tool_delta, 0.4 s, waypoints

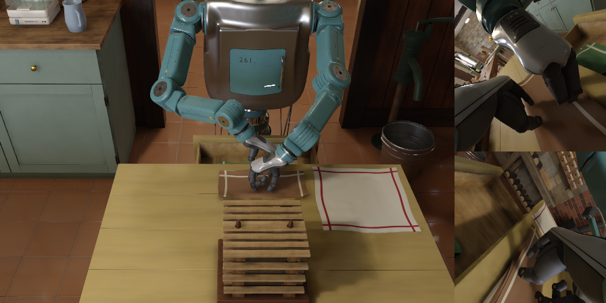R 115 959 1096, 0 96 -28, 100 0 0, 16, tips 15 25 124, 15 68 125, 6 44 74. L 109 958 1027, 0 100 -8, 100 0 0, 16, tips 15 -25 124, 15 -69 125, 6 -43 74. Base. Camera 1779, 0 62 78, 100 0 0

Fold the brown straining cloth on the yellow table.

R500500503500500500501t500500500i500500500 L500500503500500500499t500501500i500500500m500500500
